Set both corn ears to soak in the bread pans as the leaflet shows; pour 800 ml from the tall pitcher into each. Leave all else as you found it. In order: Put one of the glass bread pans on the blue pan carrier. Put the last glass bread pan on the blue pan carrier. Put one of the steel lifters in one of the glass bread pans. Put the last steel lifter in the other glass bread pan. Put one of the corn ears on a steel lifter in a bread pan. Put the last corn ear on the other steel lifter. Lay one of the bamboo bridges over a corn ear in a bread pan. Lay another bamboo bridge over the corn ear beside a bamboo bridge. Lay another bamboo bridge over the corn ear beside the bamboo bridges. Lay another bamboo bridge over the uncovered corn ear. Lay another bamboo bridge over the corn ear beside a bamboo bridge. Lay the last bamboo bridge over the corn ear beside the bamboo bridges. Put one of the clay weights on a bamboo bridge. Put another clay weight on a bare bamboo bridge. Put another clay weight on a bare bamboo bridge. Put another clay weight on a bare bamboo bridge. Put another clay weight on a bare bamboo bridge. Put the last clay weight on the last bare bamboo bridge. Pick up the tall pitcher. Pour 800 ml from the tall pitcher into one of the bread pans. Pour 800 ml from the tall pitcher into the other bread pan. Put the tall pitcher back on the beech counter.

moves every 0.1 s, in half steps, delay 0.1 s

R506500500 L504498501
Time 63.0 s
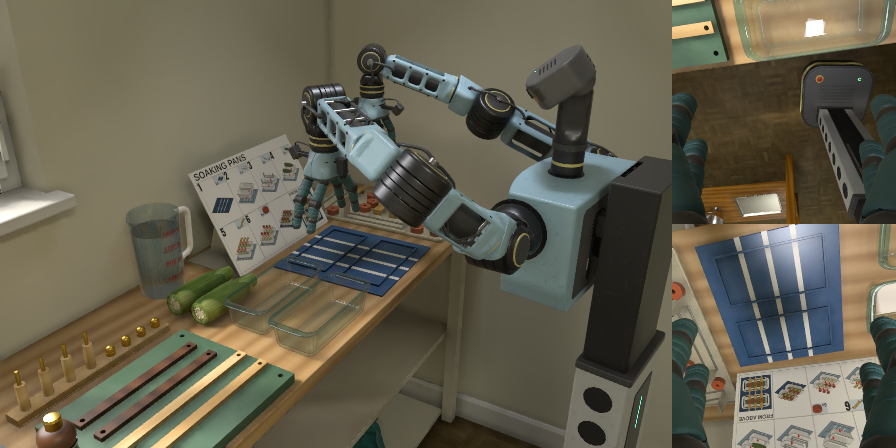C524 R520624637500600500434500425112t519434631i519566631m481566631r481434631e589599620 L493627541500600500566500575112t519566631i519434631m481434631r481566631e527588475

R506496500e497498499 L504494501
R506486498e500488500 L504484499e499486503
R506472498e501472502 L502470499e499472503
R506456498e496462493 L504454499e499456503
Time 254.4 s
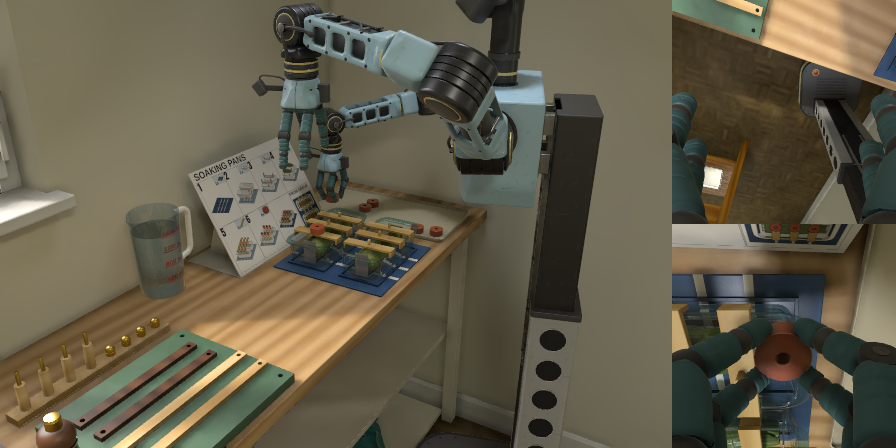C524 R494675687500600500551500586012t519485629i519514630m481515630r481484630e568610710 L483591532500600500526500596112t519566631i519434631m481434631r481566631e543552486

R490498369
R493498387500500500500t500512495i500479490m500480490r500523489
R496498411
R499498445
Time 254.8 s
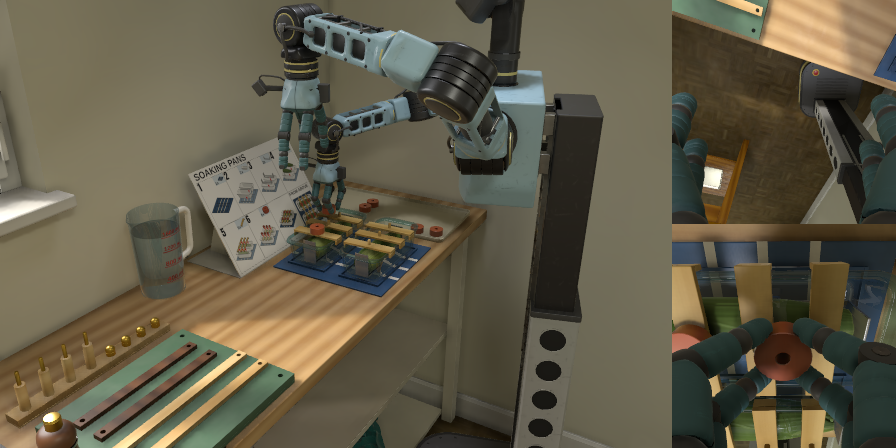C524 R492675666500600501551500586012t519485629i519514630m481515630r481484630e559612704 L483591532500600500526500596112t519566631i519434631m481434631r481566631e543552486

hold
hold
hold
hold
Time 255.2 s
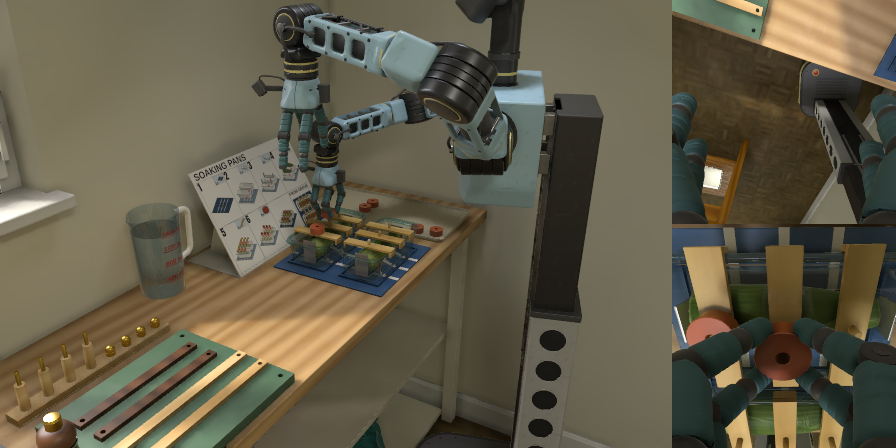C524 R491675661500600501551500586012t519485629i519514630m481515630r481484630e556613701 L483591532500600500526500596112t519566631i519434631m481434631r481566631e543552486

hold
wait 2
R503498503
R505498504
hold
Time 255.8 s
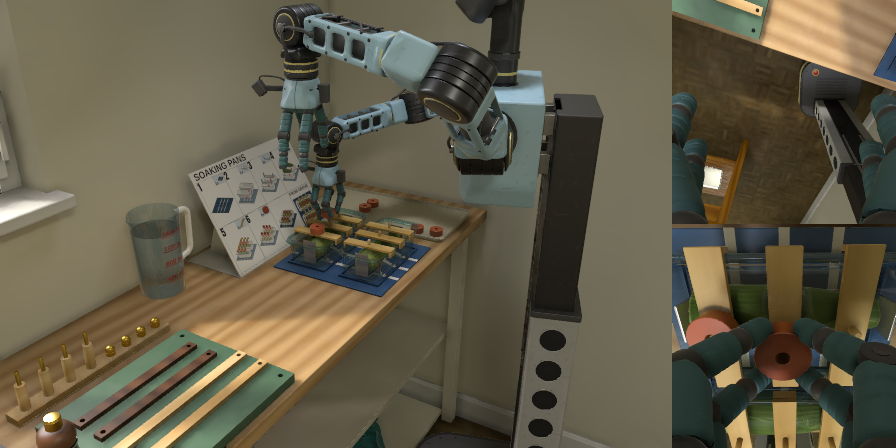C524 R491675661500600500551500586012t519485629i519514630m481515630r481484630e556613701 L483591532500600500526500596112t519566631i519434631m481434631r481566631e543552486

hold
hold
hold
R503510500
R503518500
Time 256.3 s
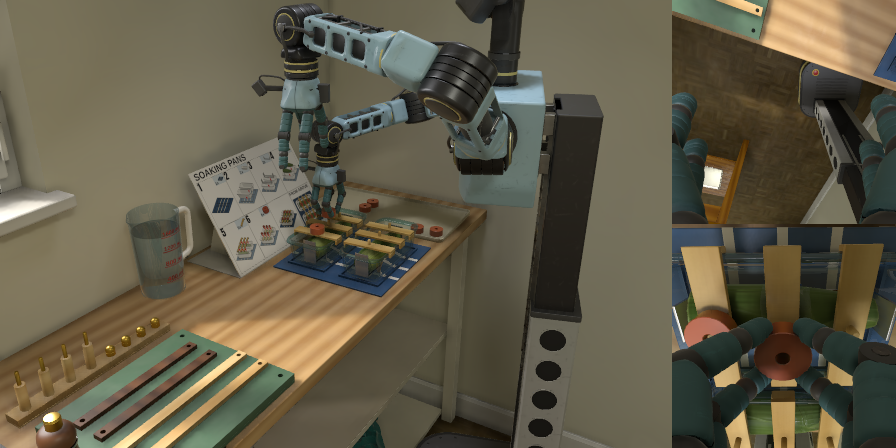C524 R492675661500600500551500586012t519485629i519514630m481515630r481484630e557613702 L483591532500600500526500596112t519566631i519434631m481434631r481566631e543552486

R503524500
R503524500
R503524500
R502522501
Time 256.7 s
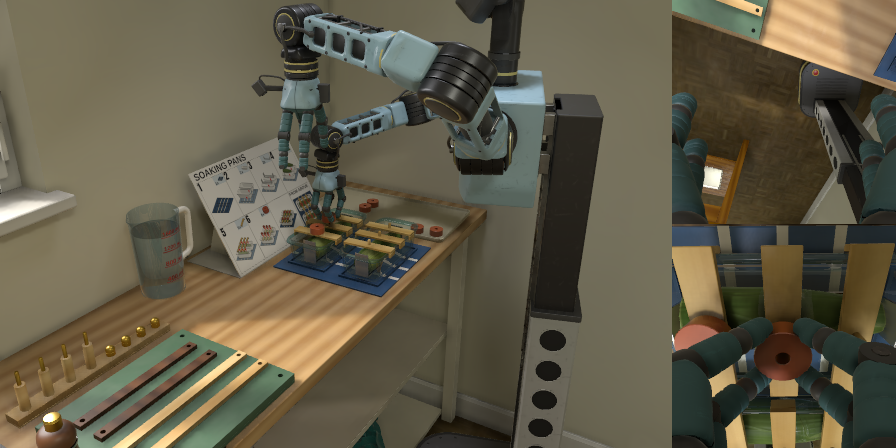C524 R492679661500600500551500586012t519485629i519514630m481515630r481484630e557615701 L483591532500600500526500596112t519566631i519434631m481434631r481566631e543552486

R502516501
hold
Rt499512496m501479490r501524488
hold
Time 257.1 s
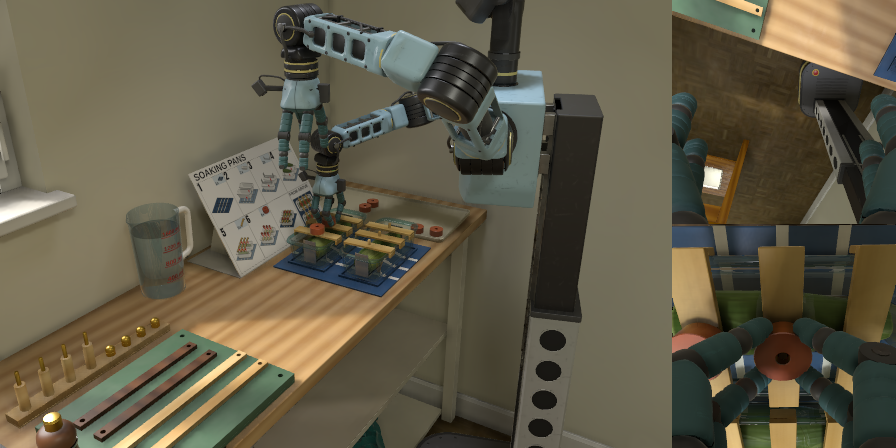C524 R492682661500600500551500586012t519485629i519514630m481515630r481484630e557616701 L483591532500600500526500596112t519566631i519434631m481434631r481566631e543552486

hold
Rt500506498i500489496m500489496r500513495
Rt500500499i500499500m500499500r500499500
Rt500498500i500502500m500502500r500498500
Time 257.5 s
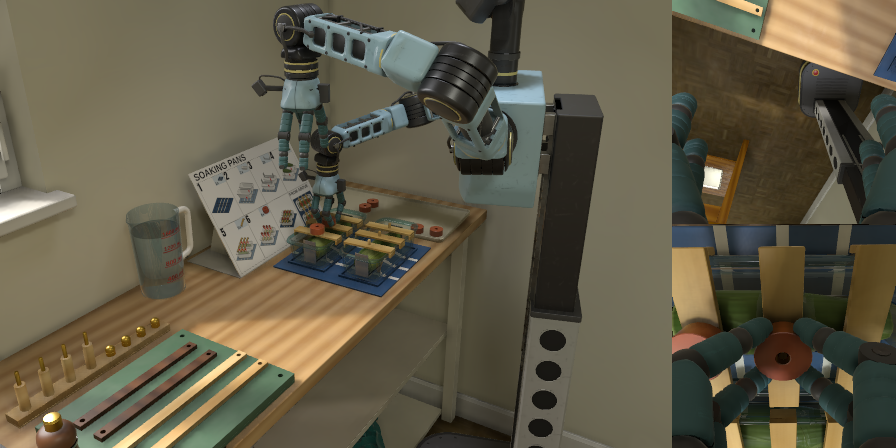C524 R492682661500600500551500586014t519484630i519515631m481515630r481484630e557616701 L483591532500600500526500596112t519566631i519434631m481434631r481566631e543552486

R503500500t500496500i500504500m500504500r500496500
Rt500492500i500510500m500508500r500492500
Rt499490501i500512500m500510500r500491500
Rt499494501i500509500
Ri500504500m500504501r500497500
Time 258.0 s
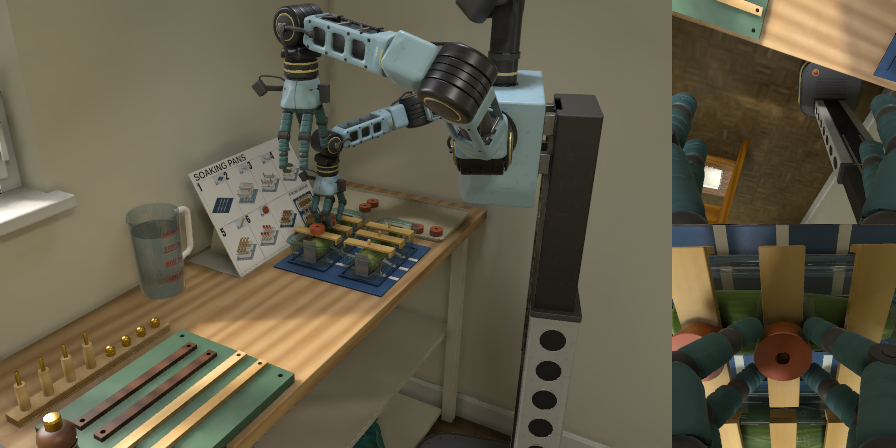C524 R492682661500600500551500586030t519477630i519523631m481522630r481476631e557616701 L483591532500600500526500596112t519566631i519434631m481434631r481566631e543552486

R502486501
R503464503i500499500
R506450515500508500500
R508452538500520500500
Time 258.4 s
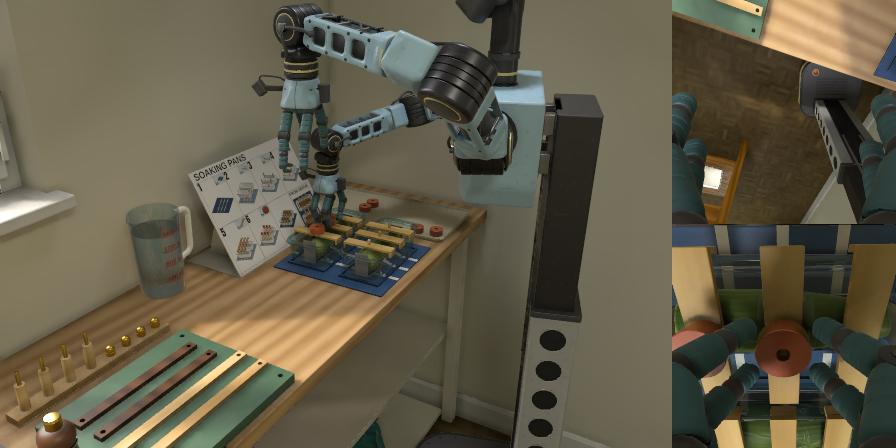C524 R492680661500600500551500586036t519474631i519527631m481527631r481473631e557615701 L483591532500600500526500596112t519566631i519434631m481434631r481566631e543552486

R511468559500534500500
R514486574500542500500
R514498582500548500500
R516506587500550500500
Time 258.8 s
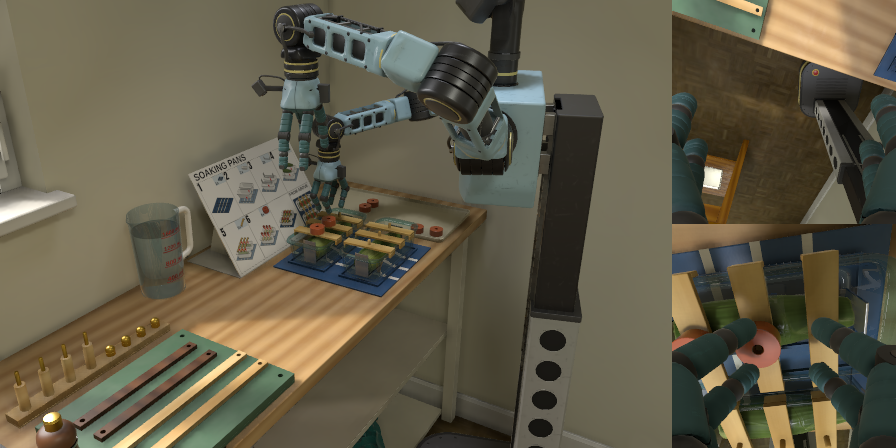C524 R493674669500600500564500577036t519474631i519526631m481527631r481473631e561612705 L483591532500600500526500596112t519566631i519434631m481434631r481566631e543552486

R515508588500550500500
R515506588500550500500
R513506587500550500500
R515506585500550500500
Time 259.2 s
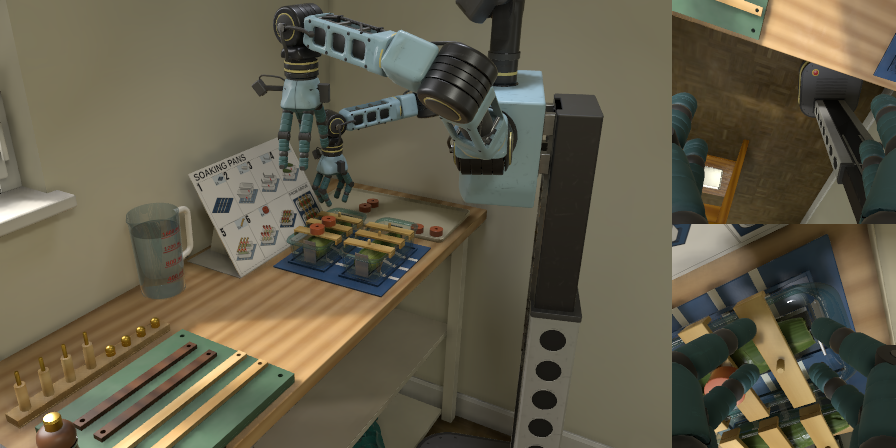C524 R495675684500600500583500555036t519474631i519526631m481527631r481473631e567611709 L483591532500600500526500596112t519566631i519434631m481434631r481566631e543552486

R515508585500550500500t500499500i500501500
R516506587500550500500
R516508587500550500500
R515512585502548501500
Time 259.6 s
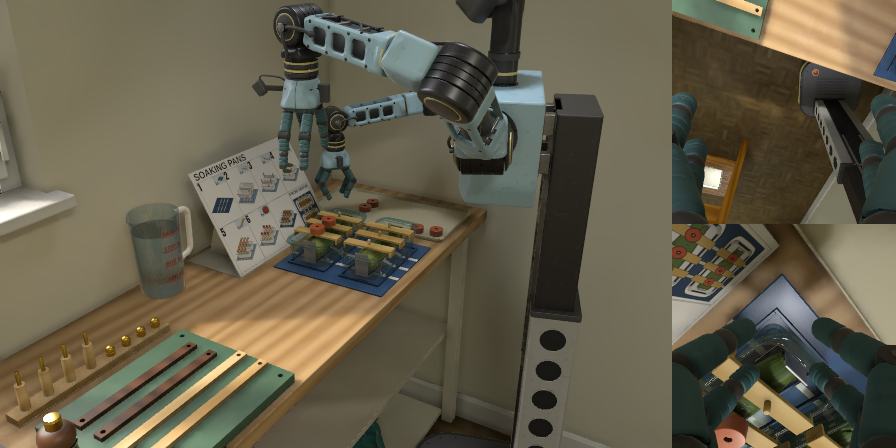C524 R497676698500600499596500528037t519474631i519526631m481527631r481473631e572611712 L483591532500600500526500596112t519566631i519434631m481434631r481566631e543552486

R514520574502542501500
R512532554500532500500
R509532533500520500500
R504522517
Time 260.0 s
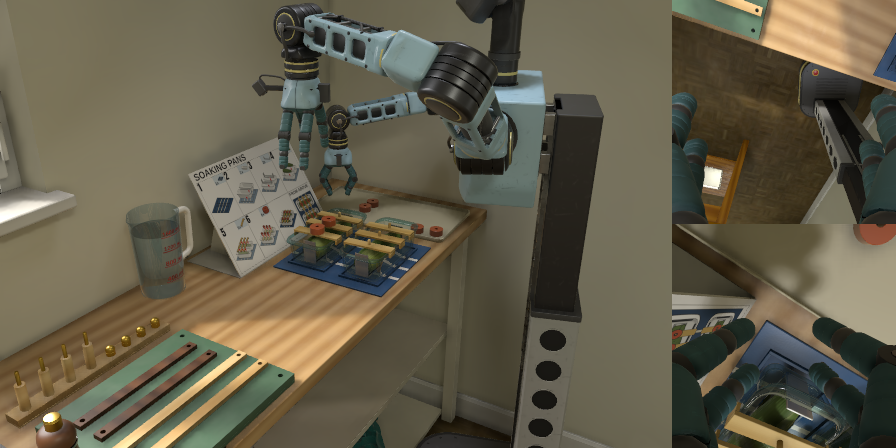C524 R499679711500600499600500503037t519473631i519527631m481527631r481473631e575611713 L483591532500600500526500596112t519566631i519434631m481434631r481566631e543552486

hold
hold
hold
hold
hold
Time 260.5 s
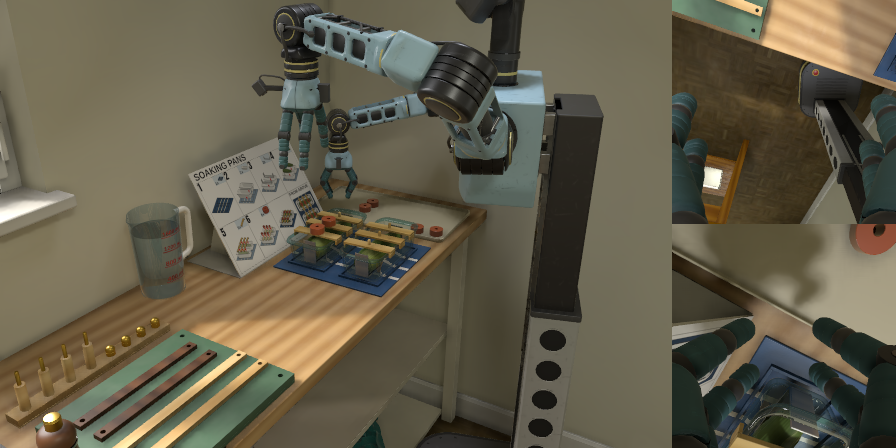C524 R499682713500600499600500499037t519473631i519527631m481527631r481473631e575612712 L483591532500600500526500596112t519566631i519434631m481434631r481566631e543552486

B500501499
B501506489
B504516472
B507525456
B508529450
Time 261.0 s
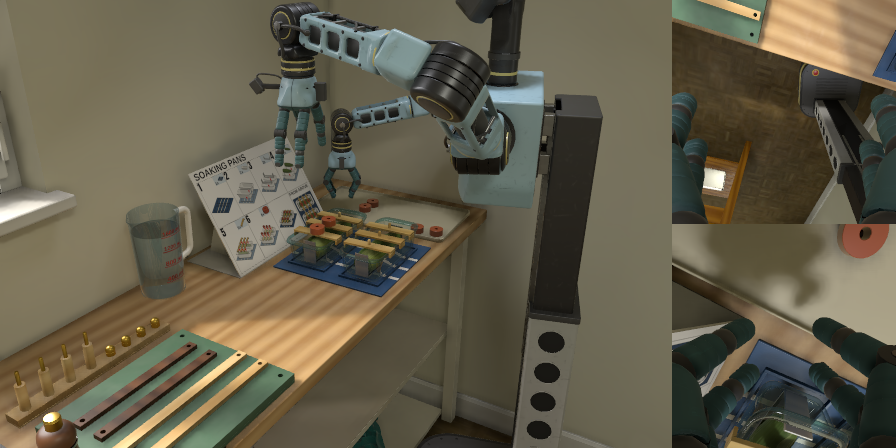C524 R503683715500600499600500495037t519473631i519527631m481527631r481473631e578612710 L481590535500600500530500595112t519566631i519434631m481434631r481566631e538552485

B507527455
B505519469
B502508487
hold
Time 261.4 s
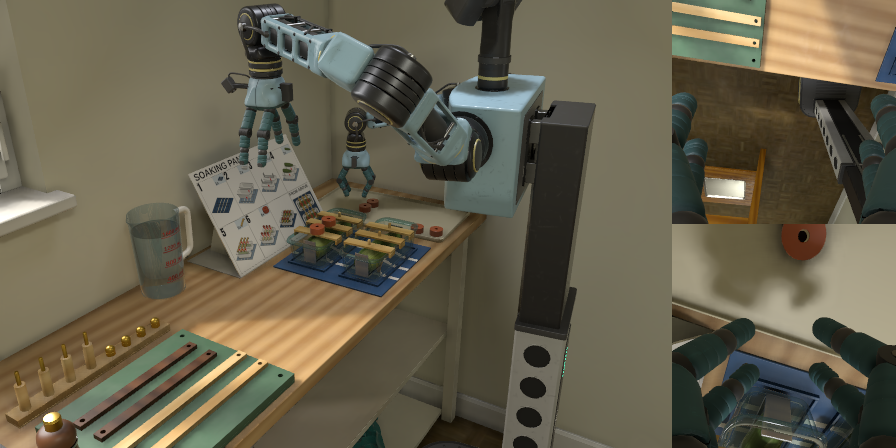C524 R513682715500600500598500483037t519473631i519527631m481527631r481473631e588612702 L466592538501600500542499591112t519566631i519434631m481434631r481566631e519552485

hold
hold
hold
R497498494
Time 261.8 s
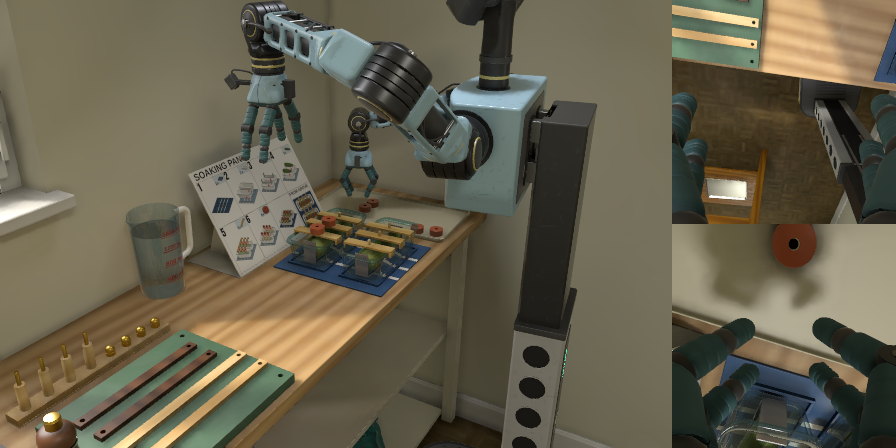C524 R515682717499600499598500482037t519473631i519527631m481527631r481473631e588612702 L468590541500600500542500591112t519566631i519434631m481434631r481566631e518552485

hold
hold
hold
hold
